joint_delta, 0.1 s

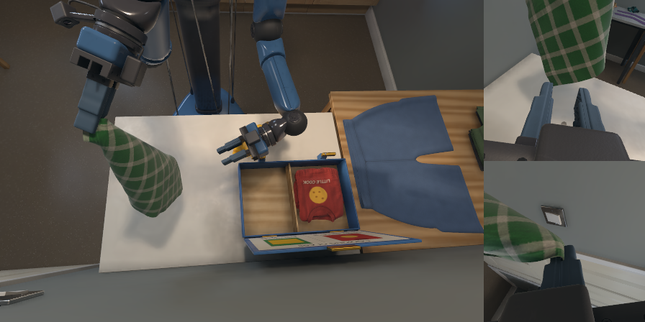R joints -30 29 130 -51 -103 -84, 569 -130 600, 80 -42 -43, 47 0 88, 2. L joints 10 1 90 76 -80 -86, 514 75 273, 34 -91 -24, -94 -34 0, 27. Torso joints 832. Base. Camera 751 64 947, -31 9 -95, 6 100 7

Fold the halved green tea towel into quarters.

R500500500500500500498 B500500500
